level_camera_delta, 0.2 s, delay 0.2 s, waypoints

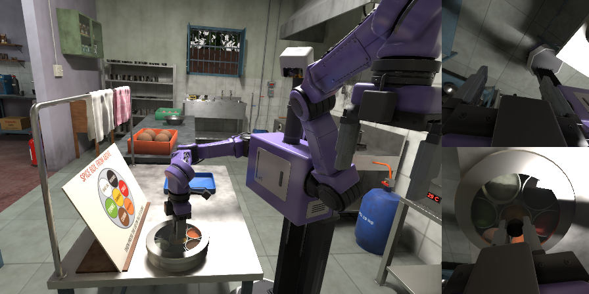R -109 502 684, 0 100 0, -44 0 90, 27. L 228 120 316, 0 100 0, -44 0 90, 94. Base. Camera 573, 2 28 96, 100 -6 0

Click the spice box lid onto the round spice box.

R500507500500500500473 L500500500 B500500499
